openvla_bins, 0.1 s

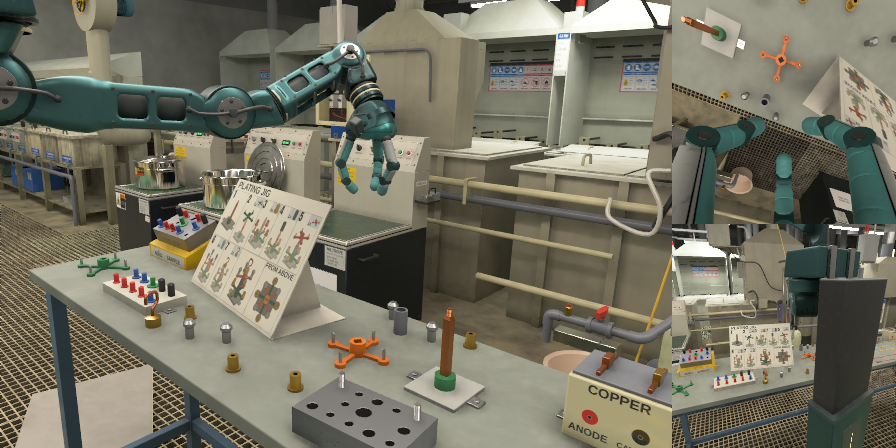R 66 -75 1043, -1 97 24, -64 -19 75, 47, tips 0 -32 152, 27 16 152, -27 16 152. Base. Camera 491, 1 -97 -24

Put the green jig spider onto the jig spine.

128 128 128 128 128 128 80 128 128 128 128 128 128 128 128 128 132 128 140
